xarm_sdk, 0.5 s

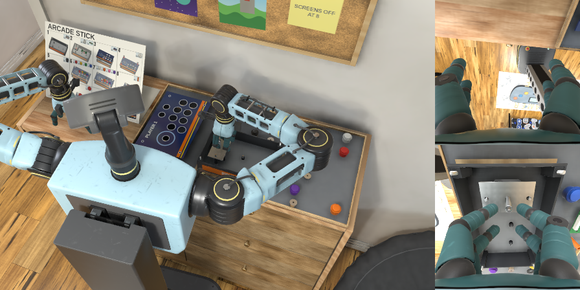R 420 -141 103, 3 1 -100, 100 -9 3, 25, tips 19 -21 131, 19 20 131, -19 20 131, -19 -20 131. L 331 356 160, 0 0 -100, 0 -100 0, 112, tips 19 66 131, 19 -66 131, -19 -66 131, -19 66 131. Base. Camera -392 -354 1227, 57 17 -81, 26 -96 -1
right.set_servo_cartesian([420.0, -141.1, 103.1, 178.0, -0.5, 85.0])
right.set_gripper_position(190)
right.move_thumb(18.6, -20.7, 131.4)
right.move_index(18.6, 20.5, 131.1)
right.move_middle(-18.6, 20.4, 131.2)
right.move_ring(-18.6, -20.3, 131.1)
left.set_servo_cartesian([330.9, 356.0, 160.1, 179.9, 0.1, 0.0])
left.set_gripper_position(850)
left.move_thumb(18.6, 66.1, 131.1)
left.move_index(18.6, -66.1, 131.0)
left.move_middle(-18.6, -66.1, 131.0)
left.move_ring(-18.6, 66.1, 131.0)
base.move(0.0, 0.0, 0.0)

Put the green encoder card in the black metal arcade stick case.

right.set_servo_cartesian([474.5, -162.6, 146.1, 178.3, -0.2, 85.0])
right.set_gripper_position(377)
right.move_thumb(18.6, -33.1, 131.4)
right.move_index(18.6, 33.0, 131.2)
right.move_middle(-18.6, 33.0, 131.2)
right.move_ring(-18.6, -33.0, 131.1)
left.set_servo_cartesian([330.5, 356.2, 160.2, 180.0, 0.1, 0.0])
left.move_ring(-18.6, 66.2, 131.0)
base.move(0.0, -0.1, 0.0)
